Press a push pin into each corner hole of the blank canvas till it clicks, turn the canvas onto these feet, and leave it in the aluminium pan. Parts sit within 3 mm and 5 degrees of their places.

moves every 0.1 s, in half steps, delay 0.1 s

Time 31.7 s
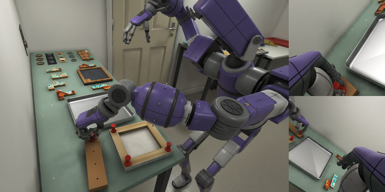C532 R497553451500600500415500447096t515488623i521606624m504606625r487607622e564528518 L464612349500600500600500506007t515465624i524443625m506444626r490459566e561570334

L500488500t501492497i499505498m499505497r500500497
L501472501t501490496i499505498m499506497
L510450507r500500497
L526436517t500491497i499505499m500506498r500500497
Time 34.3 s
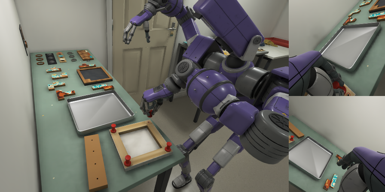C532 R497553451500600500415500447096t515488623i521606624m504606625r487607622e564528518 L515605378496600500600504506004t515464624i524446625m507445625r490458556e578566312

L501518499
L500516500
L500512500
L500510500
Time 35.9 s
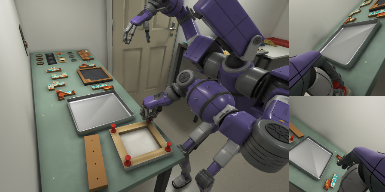C532 R497553451500600500415500447096t515488623i521606624m504606625r487607622e564528518 L515611378492600501600508506003t515464623i523446625m506446625r490458556e579571312

L504526501
L504528501500500500500t499492498r500499500
L504532501t501491498i499504498
hold
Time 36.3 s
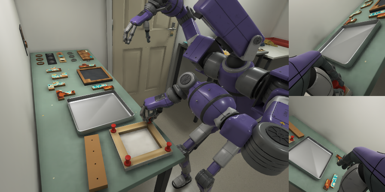C532 R497553451500600500415500447096t515488623i521606624m504606625r487607622e564528518 L515613378489599502599511506003t515464623i524446625m506445625r490457556e580573311

hold
L503524500
hold
L503522500t501493498i499504499m500504499
R496500496497498503500 L500516500t500498500i500501500m500502500
R494500492492496506500 L500506500t500501500i500499500m500499500
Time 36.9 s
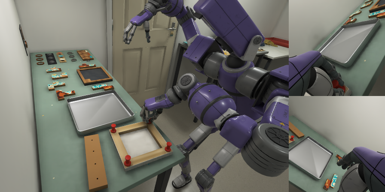C532 R497553451499600499415499447096t515488623i521606624m504606625r487607622e564528518 L516613378489599502599511506003t515463624i524445625m506445625r490457556e580573311

R494502486485492510500 L497500500t500502500e497492503
R493500479479490516500 L497496500t500502500i500498500m500498500e497490503
R490500473475488520500 L497494500t500502500i500497500m500497500e499492501
R488500469470486521500 L500494500t500506500i500492500m500492500r500501502
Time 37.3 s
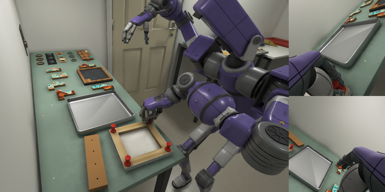C532 R495553447489598485420482443096t515488623i521606624m504606625r487607622e563536523 L515613378491600502599509506009t515466624i524443625m506442625r490457556e580571311

R487502468470484521500 L500490500t500512500i500487500m500487500r500501505
R486502466470484521500 L500484500t500516500i500483500m500484500r500501505
R487500465472484520500 L500476500t500517500i500483500m500483500r500501505
R484500462470484519500 L501470499500498500500t500511500r500501505
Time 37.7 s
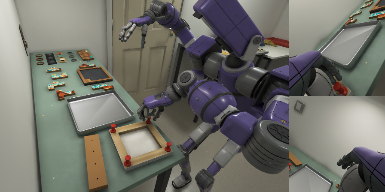C532 R492552439478590463431459440096t515488623i521606624m504606625r487607622e561547526 L515609378490600502599509506042t515482624i524425625m506425625r490458561e580569311

R483502461470482519500 L507464487500490497500r500501504
R481504456470480519500 L514464472500482494500r500501503
R478502451470480516500 L521480456501472493500
R476500448472478514500 L527502448500464492500e518488484
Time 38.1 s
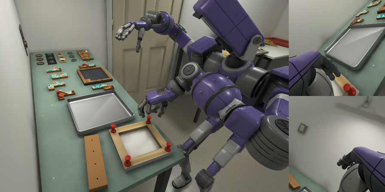C532 R488552429473577442446438443096t515488623i521606624m504606625r487607622e556555526 L518603373493600501598506518053t515487624i524420625m507419625r490460565e581566310

R473500445475478511500 L527512445500462492500e517490489
R474502446477478509500 L524512450500466492500
R480500458483482506500 L520510463499476493500
R487500470489488503500 L514508477500486494500
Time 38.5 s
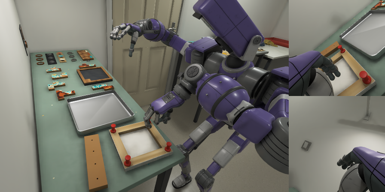C532 R483552418478566428458427446096t515488623i521606624m504606625r487607622e546561523 L523605363498600501592502539053t515487624i524420625m507419625r490460566e584565308

R494498486 L506502489500492497500
hold
R500500500
hold
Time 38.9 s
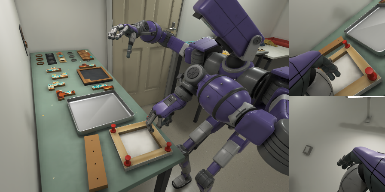C532 R482551416480563425461425447096t515488623i521606624m504606625r487607622e542563521 L524606361500600500590500543053t515487624i524420625m507419625r490460566e585565307

L500504500t500496500i500503500m500502500
L499522501t500494500i500505500m500504500
L499542501m500504500
L499550501t500496500i500505500m500504500
L500546500t500497500i500505500m500504500
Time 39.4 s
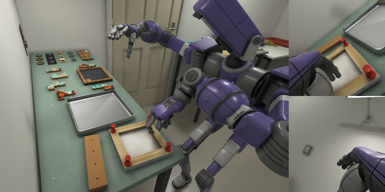C532 R482551416480563425461425447096t515488623i521606624m504606625r487607622e542563521 L524610361500600500590500543045t515483624i524424625m506422625r490460566e585567307

L500534500t500497500m500504500
L500522500t500497500i500504500m500504500
L500512500t500497500i500504500m500504500
Lt500497500i500504500m500504500
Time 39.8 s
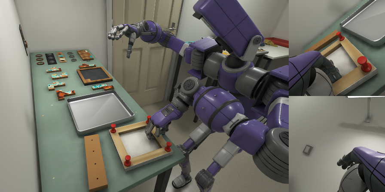C532 R482551416480563425461425447096t515488623i521606624m504606625r487607622e542563521 L524617361500600500590500543037t515479624i524429625m506427625r490460566e585572307

L500500500t500497500i500504500m500504500
Lt499497500i500504500m500504500
Lt499497500i500505500m500504500
Lt500497500i500505500m500504500
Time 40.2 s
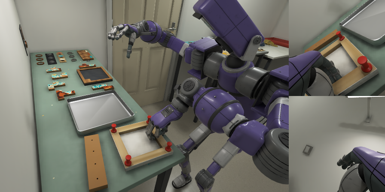C532 R482552416480563425461425447096t515488623i521606624m504606625r487607622e542563521 L524618361500600500590500543029t515476624i524433625m506432625r490460566e585572307

Ri501500500r500492501 Lt500496500i500505500m500504500
Ri502500500m501500500r500462496 Lt500501500i499500500m500504500
Ri502500500m502500500r502437471 Lt500499500i499502499m500499500
Rm502500500r502446450 Lt501495499i499503499m500501499r500500499
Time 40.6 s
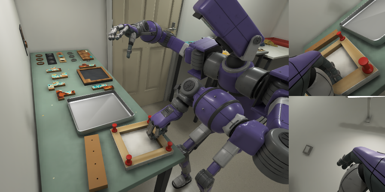C532 R482551416480563425461425447096t515488623i522605624m504606625r487593623e542563521 L524618361500600500590500543025t515475624i524436626m506436625r490460566e585572307

Rr503472454 Lt501494499r500500497
Rr501495472
Rr500500490 Lt500495499r500500497
Rr500501495 Lr500499498
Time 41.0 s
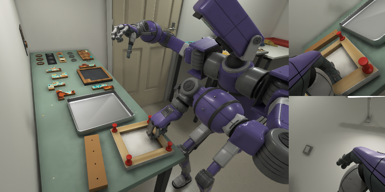C532 R482551416480563425461425447096t515488623i523606624m506606625r490539571e542563521 L524618361500600500590500543024t515475624i524436625m506436625r490460563e585572307

Rt500501500i501497501m500499500 Lt501488498i499506499m500504499
R499500499t500506501i501490501m500493500 L500494500t502476493i499513496m499510496r500499499
R499500496500498500500t500512501i500485501m500488500 L500484500t504465486i498518493m499516493r500499498e497484503
R496500490499496501500t500514501i500488500m500488500 L500464500r500500497e500472497
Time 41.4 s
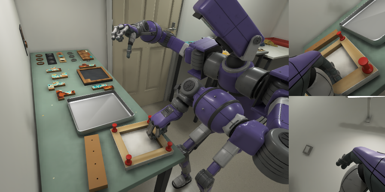C532 R482551416480563425461425447096t515489623i524601625m506604625r490540566e542563521 L524617361500600500590500543022t515474624i524437626m506436625r490459561e585572307

R494500486496494501500t500511501i500489500m500488500 L497444500503500500500t504466486i496519493m499517493r500499497e500464500
R490500479494490500500t500509500i500489500m500488500 L487432499511504497500r500499497
R487498473496488499500t500510500i500495500m500488500 L473426496523510497500m499518492
R483500463496486499500t500510500i500496500m500495500 L463430495530514496500
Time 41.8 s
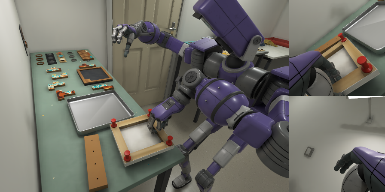C532 R480551412484561422464423447064t515506625i524583626m506586625r490540566e536565518 L522606362502600505591496542021t515472624i523436626m506436626r490457557e586565306

R480498458497484497500t500504500i500497500m500495500 L459436493534516497500
R479498456499484496500t500503500 L458444495535516496500
R479496456500482494500t500505499i500497499m500496499 L458444495535516496500
R479496456501482493500t500499500i500499500m500499500 L456444496535514496500
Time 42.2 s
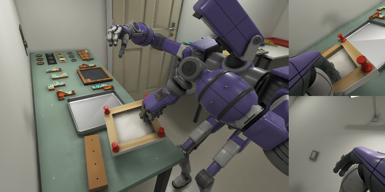C532 R477551403495560420468423444052t515513625i524580626m506580625r490540566e525568509 L514593361508595529594484529021t515472624i523436626m507436625r490457557e587565306

R480496461503484491500t500501500 L456446496534514494500
R481496465504488490500t500499500 L459446496534514494500
R484496470504490490500 L459446496535516496500
R490498476504492493500 L459448496534514497500t503468487i498521492m498518491r500500499
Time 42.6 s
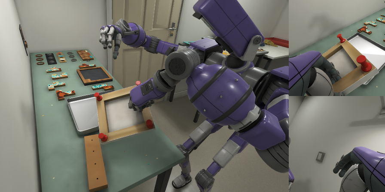C532 R473550396507561421470426440050t515514624i524579626m506579625r490540566e518569501 L506582362515586548595474515021t515472624i523436626m507436625r490457557e583565308

R493498482504494496500 L458450497533514496500
R494498489503496497500 L462454499530512496500
R496500493501496499500 L467462499525510497500
L477472497518508498500
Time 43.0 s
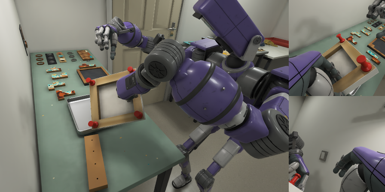C532 R472550392513563424470429436050t515514624i524579626m506579625r490540566e514569495 L498571362525572565595469498021t515472624i524436626m506436625r490457556e575564315

L486482500511504500500
L494490500506502500500
hold
hold
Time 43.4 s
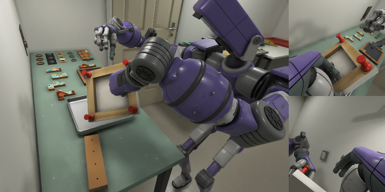C532 R471550392514563424471429436050t515514624i524579626m506579625r490540566e513569494 L495567362529565571594468491021t515472624i524436626m506436625r490457556e571562320

hold
R504510490500502494500t500504500i500496500m500496500
R507524479500502492500t500510500i500490500m500490500
R511544460501502490500t500512500i500488500m500488500e496506493 Lt501468487
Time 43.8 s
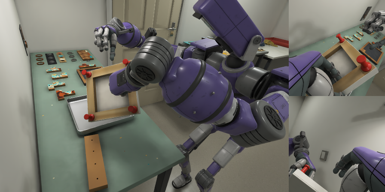C532 R472552390515563424468430436043t515518624i524575626m506575625r490540566e513570494 L495567362528565571594468491021t515472624i524436626m506436625r490457556e571562320

R512556448501504490500t500511500i500487500m500488500
R514548452t500510500i500494500m500490500
R510532467t500505500i500494500m500495500
R506514483t500503500i500496500m500496500
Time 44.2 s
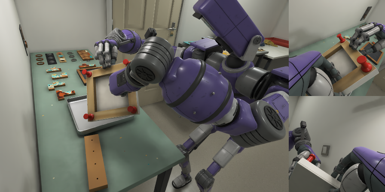C532 R474561381517562424464432436018t515530624i524564626m506562626r490540566e512572492 L495567362528565571594468491021t515472624i524436626m506436625r490457556e571562320

R501506493t500499500i500499500m500499500
Rt501510497i499495498m500494498r500500499
Rt502522492i498490496m500490495r500500497
Rt503526490i498487495m500488494
Rr500500497
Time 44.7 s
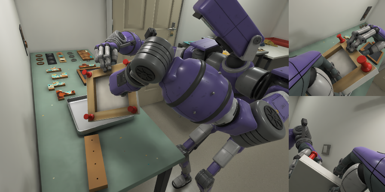C532 R475562380517562424464432436013t515533624i523560625m506560625r490540564e511572491 L495567362529565571594468491021t515472624i524436626m506436625r490457556e571562320

Rt503526490i498487495m499487494r500500497
Rt502525490
Rt502523491i498488496m499488495r500500497
Rt502521492i498489496m499489495r500501497
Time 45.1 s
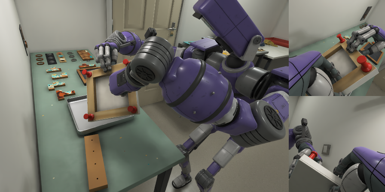C532 R475562380517562424464432436013t515533624i523560625m507560625r490540561e511572491 L495567362528565571594468491021t515472624i524436626m506436625r490457556e571562320

Rt502523491i498488496m499488495 L499500501t501476492i498516495m500514494
R497496506t503526489i498486495m499486493r500501498 L496496504t500491498i500505499m500505498
R494494509t503527488m499485493r500501498 L493494507t500501500i500499500m500499500
R493494510 L493492510t500501500i500499500
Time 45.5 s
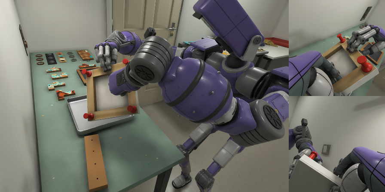C532 R474561381517562424464432436012t516533624i524560625m507560625r490542557e511572491 L494566363528565571594468491023t515473624i524435626m506435626r490457556e570561321

R493494507r500501499 L494494509t500501500i499498500m500498500
R493494507 L493494507t500501500i500498500m500498500
R496494507 L494496506t500505499i500493499m500495499r500501502
R496494507 L494496506t500509500i500489499m500490500r500501505
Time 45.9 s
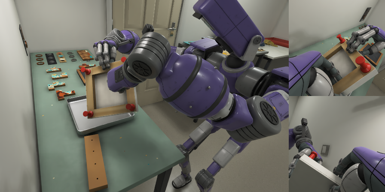C532 R473560382517563424464432436012t516533623i524561625m507560625r490543556e512572492 L493565364528565571594468491029t515476624i524432626m506432625r490457556e569560323

R496494507499500499500 L496494504t500507500i500492499r500501505
R494494506 L493488496i500496500m500495500r500501505
R494496506 L493482482r500501505
R496496504500502497500 L494472458494498500500r500501505
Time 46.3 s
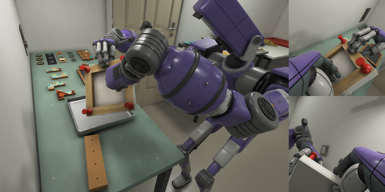C532 R472560383517562424464432436012t516533623i524561625m507560625r490543556e512572492 L492563363528565571594468491044t515482624i524423625m506424625r490459563e568558325

R499496504501504493500 L500464438487494501500
R497496506504508487500 L512466428476490504500
R493496507507510479500 L524476422469486506500e534466469
R492496509510514473500 L528482423469486506500e544472462
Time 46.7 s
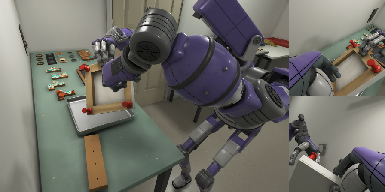C532 R471559385519563425455438436012t516533623i524561625m507560625r490543556e512570493 L493557349522575562595470502044t515483624i524424626m506424625r490460566e571550323

R490498510511518469500 L526484431472486506500
R489498511513518467500 L521488450477490503500
R487498513513518465500e504472507 L513494470484494502500
R489500511513518465500 L504498487
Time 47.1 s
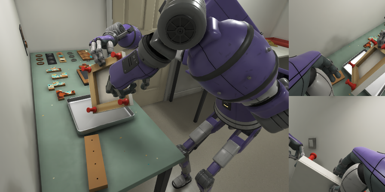C532 R469559387524564427437454438012t516533623i524561625m507560625r490543556e513566494 L497555338516584551596474513044t515483624i524424626m506424625r490460566e576547318

R487502513511518466500 L501500496
R489504511513518465500
R489504511513518465500
R489506511514518466500
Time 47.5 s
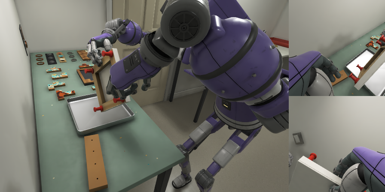C532 R467560389532563429419480445012t516533623i524561625m507560625r490543556e513561493 L497555337515585550596475514044t515483624i524424626m506424625r490460566e577546318

R487508513514520466500
R489508514511520466500
R489508514511518466500
R489512514511516466500
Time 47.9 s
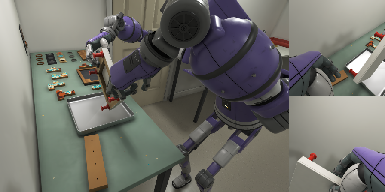C532 R465561392537561430411502455012t516533623i524561625m507560625r490543556e512559492 L497555337515585550596475514044t515483624i524424626m506424625r490460566e577546318

R489514511513518465500
R489514511514518466500e497484489
R489514514514518466500
R489516514513518465500
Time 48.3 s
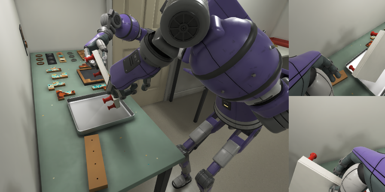C532 R462564395543557430410532470012t516533623i524561625m507560625r490543556e511556489 L497555337515585550596475514044t515483624i524424626m506424625r490460566e577546317

R489520514513518465500
R487518513511518466500
R489518514511518466500
R489520514511518466500
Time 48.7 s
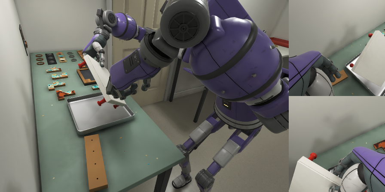C532 R460568398547552429417553483012t516533623i524561625m507560625r490543556e510555486 L497555337515585550596475514044t515483624i524424626m506424625r490460566e577546317

R489522514511518466500
R487526516513518465500
R489526514513518465500
R489526514513518467500e494490477
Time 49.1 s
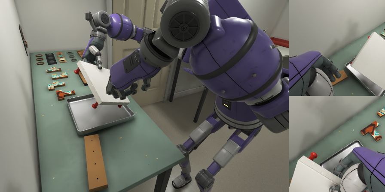C532 R458573401551545426434575500012t516533623i524560625m507560625r490543556e508555481 L497555337515585550596475514044t515483624i524424626m506424625r490460566e577546317

R490526516513518467500
R489526517511518466500
R490528516513518465500
R489532514513518465500
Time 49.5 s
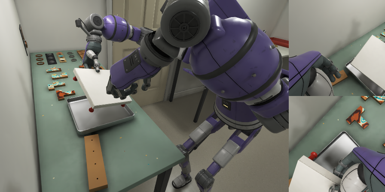C532 R456579404551539423455588515012t516533623i524560625m507560625r490543556e506554476 L497555337515585550596475514044t515483624i524424626m506424625r490460566e577546318

R489530514511516466500
R492528514510516470500
R493522513508514474500
R494516509506508483500
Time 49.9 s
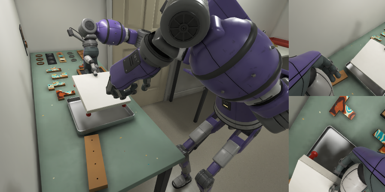C532 R454584407550534420478594526012t516533623i524560625m507560625r490543556e504556469 L497555337515585550596475514044t515483624i524424626m506424625r490460566e577546318

R496510504504504490500
R499506501501502496500
hold
hold
